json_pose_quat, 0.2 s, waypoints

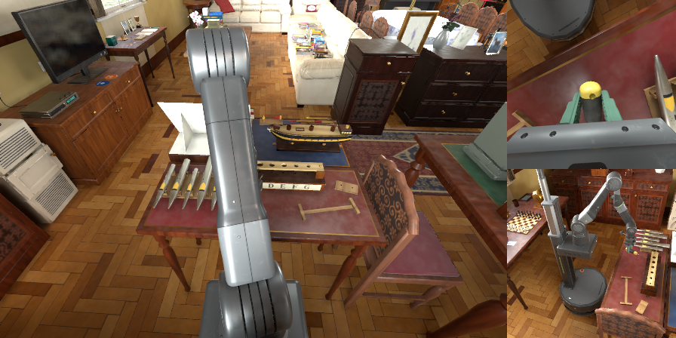R 477 27 98, 0 0 -100, 40 92 0, 33. Base. Head 0 43. Camera -85 0 796, 73 0 -68, 0 -100 0
{"arm": {"position": [0.477, 0.027, 0.098], "rotation": [0.000, -0.202, -0.979, 0.000], "gripper": 0.033}, "base": [0.000, 0.000, 0.000], "head": [0.000, 0.751]}

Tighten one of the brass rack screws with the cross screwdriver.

{"arm": {"gripper": 0.023}}
